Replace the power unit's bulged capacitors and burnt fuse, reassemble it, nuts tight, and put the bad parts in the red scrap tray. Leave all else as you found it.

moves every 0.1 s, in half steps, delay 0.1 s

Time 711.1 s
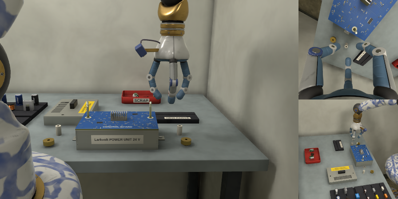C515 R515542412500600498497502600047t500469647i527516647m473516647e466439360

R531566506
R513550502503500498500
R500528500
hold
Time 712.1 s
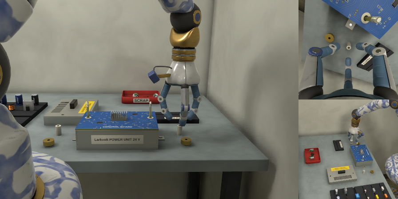C515 R521555413500600500496500600047t500469647i527516647m473516647e473446366

R499520503t500510500
R499526503t500505500i495497500m505497500
R500526500t500505500i495497500m505497500
R500520500t500501500i498499499m502499499
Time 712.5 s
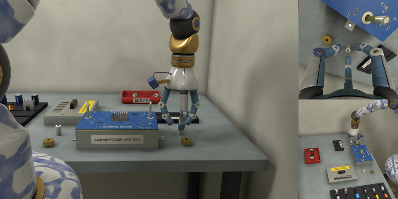C515 R521560413500600500496500600034t500476647i522513647m478513647e474447368

R500514500t500505498i494496497m506496497
R500508500t500502500i498499500m502499500
Rt500504499i495497499m505497499
Rt500507497i490494496m509495496
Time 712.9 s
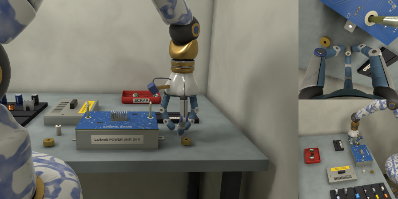C515 R521562413500600500496500600025t500480646i518510646m482510646e475448369

Rt500499501i501500501m499500501
Rt500499502i501501502m499501502
Rt500500503i500500503m499500503
Rt500504501m503499501
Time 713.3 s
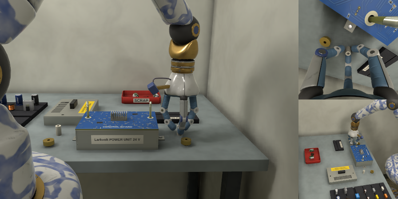C515 R521562413500600500497500600021t500481647i516509646m484509646e475448369

Rt500506500i495497500m504498500
Rt500506500i495497500m505497500
Rt500506500i495497500m505497500
Rt500502499i498499499m501499499
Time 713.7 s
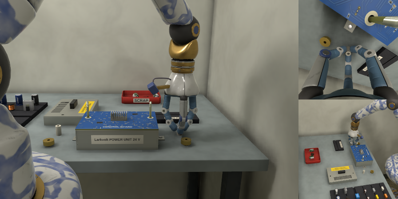C515 R521562413500600500497500600011t500487647i511507648m488507647e475448369

Rt500504497i494496496m505497496
Rt500507495i490494493m510494494
Rt500509495i488493493m512493493
Ri489495494
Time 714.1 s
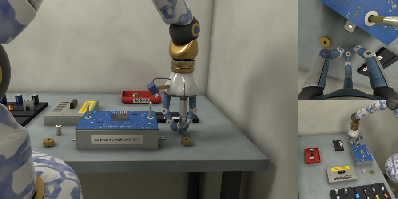C515 R520562413500600500497500600008t500488646i510505646m488507646e475448369

hold
hold
hold
R500498500
R500490500
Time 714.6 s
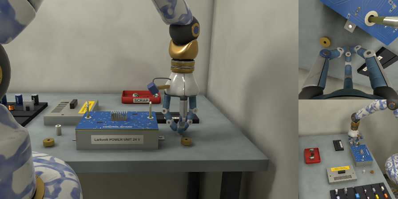C515 R520562413500600500497500600008t500488646i510505646m488507646e475448369

R499478498
R492450498
R485424497
R468408493
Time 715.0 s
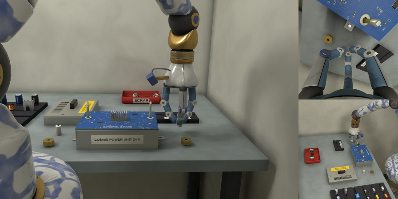C515 R519554413500600500497500600008t500488646i510505646m488507646e473446367

R450408489
R435420486
R429436484
R444468486
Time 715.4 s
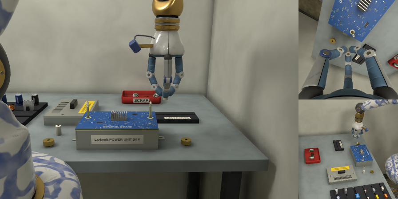C515 R508536410500600501496499600008t500488646i510505646m488507646e464436355

R463496491
R483506498
R493502499
hold
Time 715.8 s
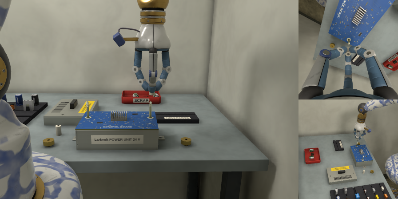C515 R501534408500600500496500600008t500488646i510505646m488507646e459433350

hold
Ri489496494
hold
hold
hold
